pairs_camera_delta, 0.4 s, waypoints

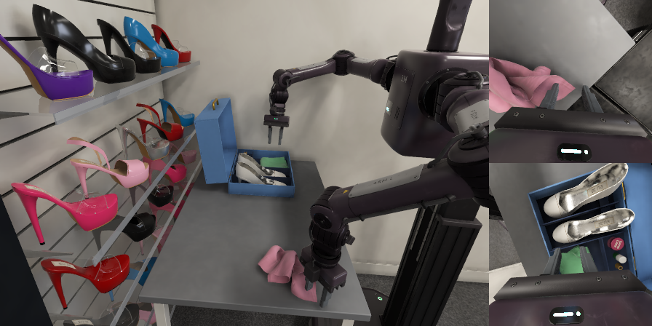R 140 -99 1291, -7 97 22, -96 -12 24, 36. L 187 339 725, -4 89 45, 49 40 -77, 46. Base. Camera 629, 2 -91 -42

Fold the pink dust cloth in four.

R: position x=-7 y=-8 z=-51 rotation rx=-8.5 ry=+4.4 rz=+5.9 | L: position x=+0 y=+8 z=+5 rotation rx=+0.1 ry=+0.3 rz=+0.4 grip=-40 | base forward=+0 left=+0 turn_left=+0.0
